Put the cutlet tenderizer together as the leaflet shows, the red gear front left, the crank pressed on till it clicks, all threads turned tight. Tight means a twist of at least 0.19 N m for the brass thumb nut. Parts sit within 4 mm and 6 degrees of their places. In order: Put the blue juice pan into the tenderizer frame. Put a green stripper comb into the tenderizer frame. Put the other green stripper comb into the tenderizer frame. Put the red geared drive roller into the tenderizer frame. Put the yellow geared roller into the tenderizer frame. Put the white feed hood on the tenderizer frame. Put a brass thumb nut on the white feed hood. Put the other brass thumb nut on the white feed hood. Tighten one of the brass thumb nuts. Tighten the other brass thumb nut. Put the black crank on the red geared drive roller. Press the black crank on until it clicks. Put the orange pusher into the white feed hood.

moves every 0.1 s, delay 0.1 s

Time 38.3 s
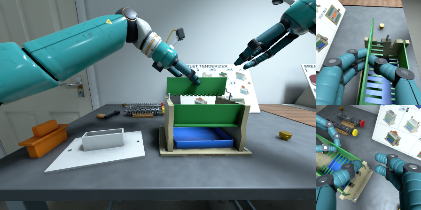C515 R564487328458565564584500555022t500480646i512519647m488519646e639455236 L531502332580559509507505400000t500506644i512493646m488493646e438503280 E496515

L498509503t500468477
L499511501
L500515501
L500519500
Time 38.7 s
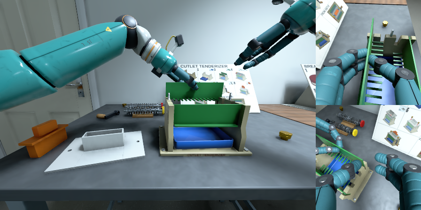C515 R564487328458565564584500555022t500480646i512519647m488519646e639455236 L531507333580559512510507401000t500506644i512493646m488493646e437505279 E496515

L500520500
L500521499e502513494
L500518500
L500514500
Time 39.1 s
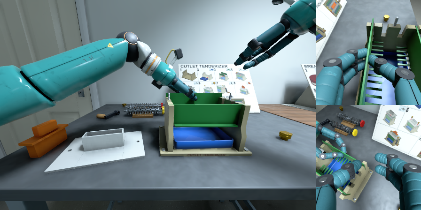C515 R564487328458565564584500555022t500480646i512519647m488519646e639455236 L531516333580559512509507401000t500506644i512493646m488493646e436510277 E496515

L500507500
hold
hold
Lt500475484i500523487m500523487
Lt500491496i500508497m500508497
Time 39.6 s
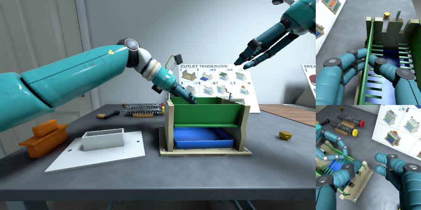C515 R564487328458565564584500555022t500480646i512519647m488519646e639455236 L531518333580558512509507401000t500506644i512493646m488493646e436512276 E496515

Lt500501500i500499500m500499500
Lt500502500i500498500m500498500
Lt500503500i500497500m500497500
Lt500503500i500496500m500497500
Lt500511500i500490500m500490500
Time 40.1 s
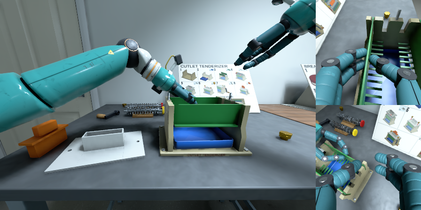C515 R564487328458565564584500555022t500480646i512519647m488519646e639455236 L531518333580559512509507401003t500510645i512490647m488490647e436512276 E496515

Lm500492500
Li500494500m500494500
Lt500502501
L499498500t500501501
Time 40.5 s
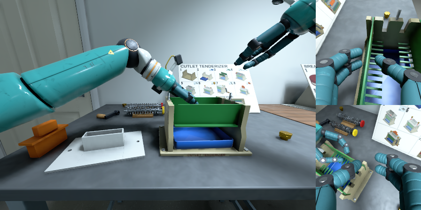C515 R564487328458565564584500555022t500480646i512519647m488519646e639455236 L531518333580559512509507401021t500520645i512481647m488482647e436512276 E496515

L494490499
L488481498
L482474497500498500500
L477470497499497501500
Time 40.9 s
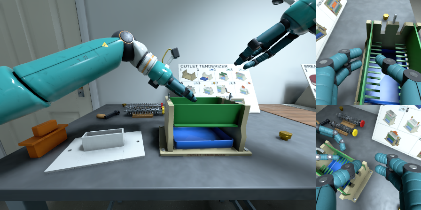C515 R564487328458564564583500555022t500480646i512519647m488519646e639455236 L527513332580559512510507401022t500520646i512481647m488481647e434511276 E496515

L470466496499494501500
L463465495499491500500e474491498
L458467494499489500500e471493495
L455470493499488501500e468492493
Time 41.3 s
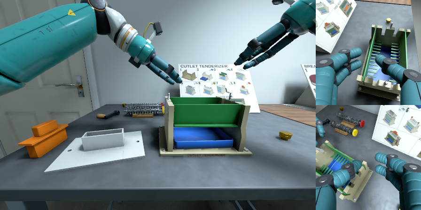C515 R564487328458564564583500555022t500480646i512519647m488519646e639455236 L513498330578559520521506402022t500520646i512481647m488481647e425506276 E496515

L452475493499486501500
L450481493498484500500
L448488493498483500500
L447492492498483501500e466499479
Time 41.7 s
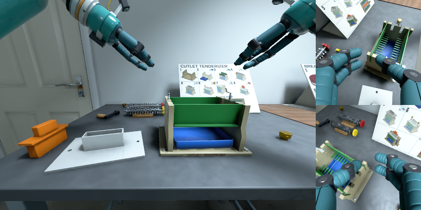C515 R564487328458564564583500555022t500480646i512519647m488519646e639455236 L492489327571560536542504409022t500520646i512481647m488481647e410503272 E496515

L446496492498483501500e467501476
L446498493498482500500e468501474
L446500493498482500500e469501472
L447500492498483500500e471499471
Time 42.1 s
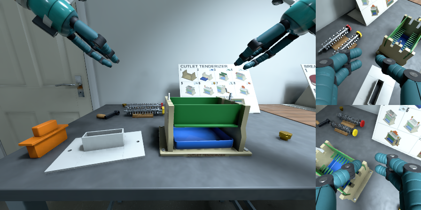C515 R564487328458565564583500555022t500480646i512519647m488519646e639455236 L469487325559562552564502424022t500520646i512481647m488481647e395503261 E496515

L447500492498483500500e473498470
L447500493498483500500e475498470
L447500493499484500500e478498470
L450501493499486500500e481499472
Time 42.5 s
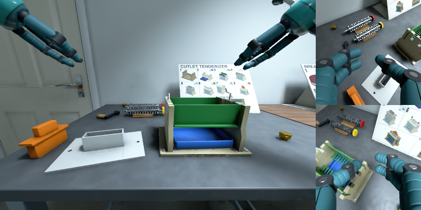C515 R564487328458565564583500555022t500480646i512519647m488519646e639455236 L445487322545563563582501442022t500520646i512481647m488481647e383503248 E496515

L459500494499489500500e486498478
L471500496499491501500e491498484
L484500498499495501500
hold
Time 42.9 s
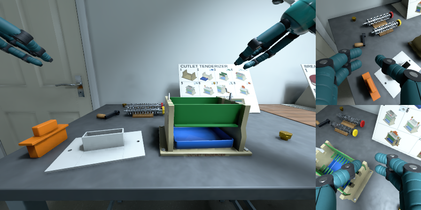C515 R564487328458564564583500555022t500480646i512519647m488519646e639455236 L429487319534564569589500455022t500520646i512481647m488481647e377503238 E496515

hold
hold
hold
B501500506
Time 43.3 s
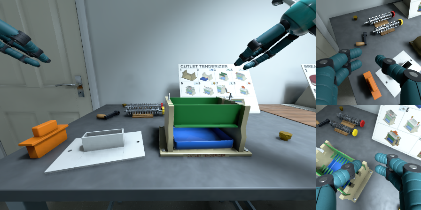C515 R564487328458565564584500555022t500480646i512519647m488519646e639455236 L429487319534564569590500456022t500520646i512481647m488481647e376503237 E496515

B504500517
B506501529
B509502541
B511502551
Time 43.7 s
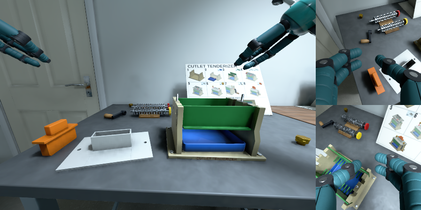C515 R564487328458564564583500555022t500480646i512519647m488519646e640455234 L429487319534564569590500456022t500520646i512481647m488481647e377503239 E496515

B513502560
B514502567
B515502572
B516503576
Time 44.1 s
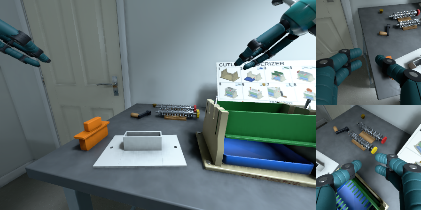C515 R564487328458565564583500555022t500480646i512519647m488519646e640455232 L429487319534564569590500456022t500520646i512481647m488481647e377503240 E496515

B517503578
B516503577
B516503575
B515503571
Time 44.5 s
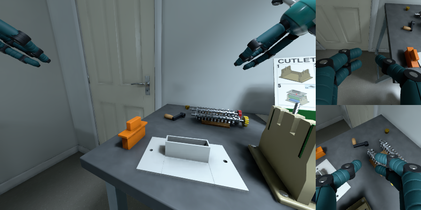C515 R564487328458565564583500555022t500480646i512519647m488519646e640455231 L429488319534564569590500456022t500520646i512481647m488481647e378503240 E496515

B514503565
L500500500 B512502557
B510501548
B508501537
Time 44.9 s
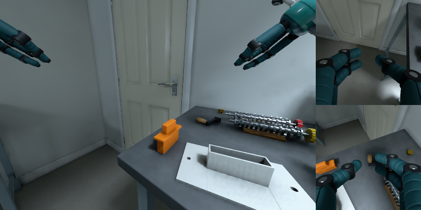C515 R564487328458565564584500555022t500480646i512519647m488519646e640455233 L429487319534564569590500456022t500520646i512481647m488481647e377503239 E496515

B505501526
B503501514
hold
hold
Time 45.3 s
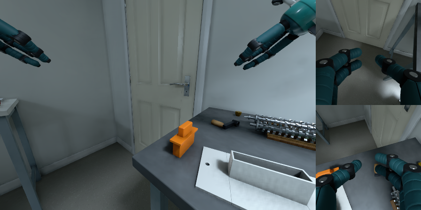C515 R564487328458565564584500555022t500480646i512519647m488519646e639455236 L429487319534564569590500456022t500520646i512481647m488481647e377503237 E496515

hold
hold
hold
R493498491499497500500t500496500i500504500m500504500
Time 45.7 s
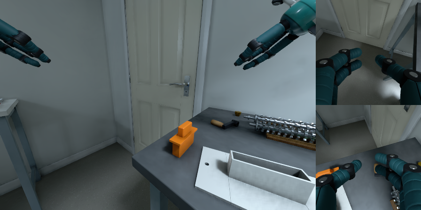C515 R564487328458565564584500555022t500480646i512519647m488519646e639455236 L429487319534564569590500456022t500520646i512481647m488481647e376503238 E496515

R485495481499494499500t500488500i500512500m500513500
R477491471499491499500t500484500i500516500m500516500
R472489464498488498500
R470488460497484498500
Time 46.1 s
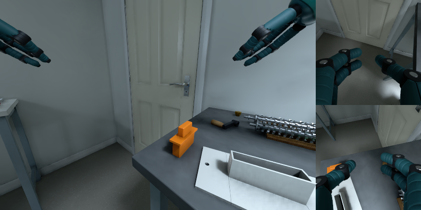C515 R556485319453566558578500563047t500467646i512531647m488531647e639454235 L429487319534564569590500456022t500520646i512481647m488481647e376503238 E496515

R470488459497481498500
R472489460497476497500
R476490463496472495500
R482492469496471495500
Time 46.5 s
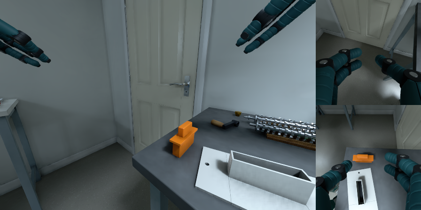C515 R544480301441571539555499584055t500463646i512535647m488535647e639452235 L429487319534564569590500456022t500520646i512481647m488481647e376503238 E496515

R488493475497470495500
R493495480498470494500
R497496485499470494500
R500497489499470494500
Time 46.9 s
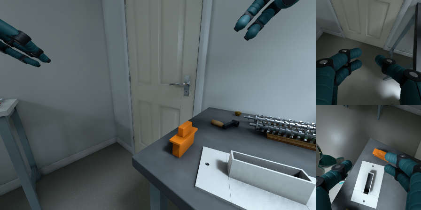C515 R539478290437577510514499599055t500463646i512536647m488535647e636458246 L429487319534564569590500456022t500520646i512481647m488481647e376503238 E496515

R502499492499470494500
R504500494501470494500e483508529
R506500494502471494500
R506499494502471494500
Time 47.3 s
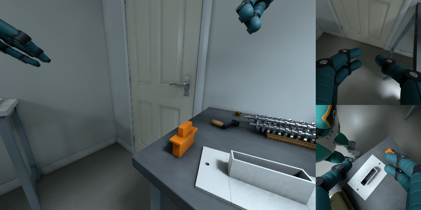C515 R541477285446583484470499595055t500463646i512536647m488535647e629463259 L429487319534565569590500456022t500520646i512481647m488481647e376502238 E496515

R506499495503470494500
R506500495503470495500
R506500494504471495500e483495516
R505500494505471496500e488484509
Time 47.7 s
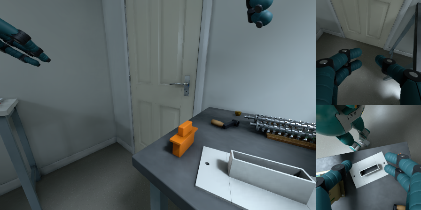C515 R544477283465588467432500573055t500463646i512536647m488535647e621465269 L429487319534565569590500456022t500520646i512481647m488481647e376502238 E496515

R505499494505471496500e491476504
R506500494505471497500e493476502
R507499494506471498500e494475499
R508501495506471498500e496477497
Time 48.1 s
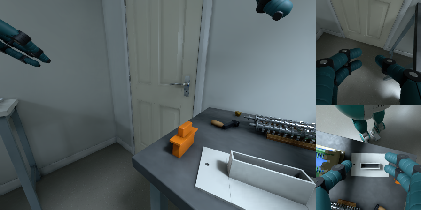C515 R547477280485592463407500537055t500463646i512536647m488535647e617457272 L429488319534564569590500456022t500520646i512481647m488481647e376502237 E496515

R509502496506471499500e497477495
R511505499506471500500e501480492
R515507503506470500500e504481489
R521510508506470501500e508484485
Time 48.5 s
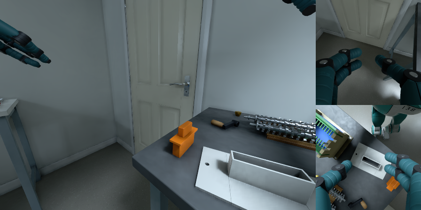C515 R552479279501595469400500495055t500463646i512536647m488535647e616447270 L429488319534565569590500456022t500520646i512481647m488481647e376503237 E496515

R525515514506471502500e512494485
R530520521506474502500e514501485
R534524527505478502500e516505484
R536524531503483502500e515508486
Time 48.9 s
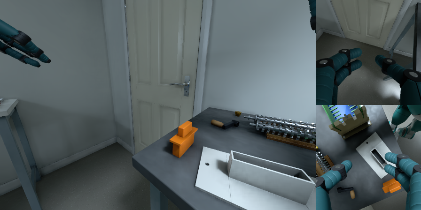C515 R563486287510597480410500455055t500463646i512536647m488535647e620444264 L429487319534564569590500456022t500520646i512481647m488481647e376503237 E496515

R535526533502488502500
R533526534502491501500
R533525534502492501500
R533525534502493501500
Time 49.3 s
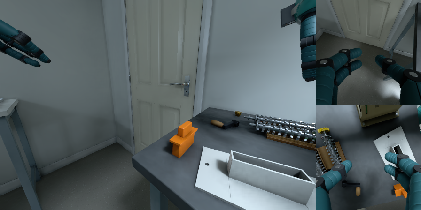C515 R579497301511598484420499441055t500463646i512536647m488535647e626449259 L429487319534564569590500456022t500520646i512481647m488481647e376503237 E496515

R533526535502494501500
R533526535502494501500
R532526535502493500500
R532526535502493500500e496509508
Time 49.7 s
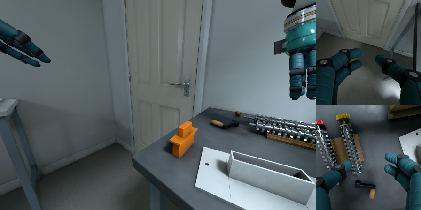C515 R593508316511599487426499433055t500463646i512536647m488535647e627454260 L429487319534564569590500456022t500520646i512481647m488481647e376503237 E496515

R532526534502494501500
R532525534502494501500
R530524533502494501500
R524519527502495501500
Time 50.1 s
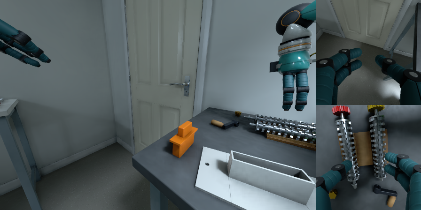C515 R607519330511599489432499426055t500463646i512536647m488535647e624459265 L429487319534564569590500456022t500520646i512481647m488481647e376503238 E496515

R517514519501496500500
R508507510501498500500
R502503504
hold
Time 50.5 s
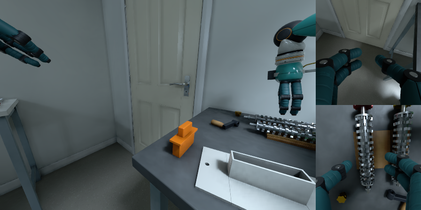C515 R614524337511599491436500423055t500463646i512536647m488535647e621463269 L429487319534564569590500456022t500520646i512481647m488481647e376503237 E496515

hold
R500509502
R502517503
R502523502
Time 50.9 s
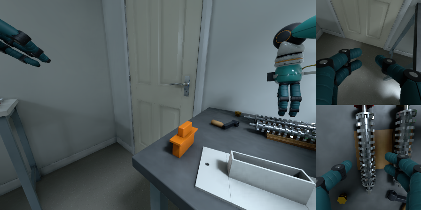C515 R614527338511599491436500423055t500463646i512536647m488535647e621464269 L429487319534564569590500456022t500520646i512481647m488481647e376503238 E496515

R502523500
R502520498
R502515498
R501508499
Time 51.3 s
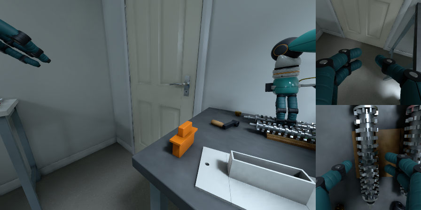C515 R615535338511599491436500423055t500463646i512536647m488535647e621468270 L429487319534564569590500456022t500520646i512481647m488481647e376503238 E496515

hold
hold
Rt500505500i500495500m500495500
hold
Rt500505500i500495500m500495500
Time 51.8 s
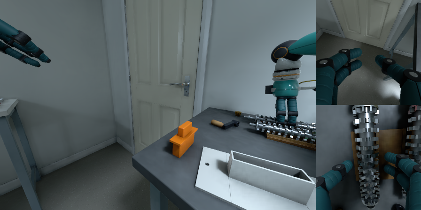C515 R615537338511599491436500423051t500465646i512534647m488533647e621469270 L429487319534564569590500456022t500520646i512481647m488481647e376503238 E496515

Rt500505500i500495500m500495500
Rt500505500i500495500m500495500
Rt500506500i500495500m500495500
Rt500506500i500494500m500495500
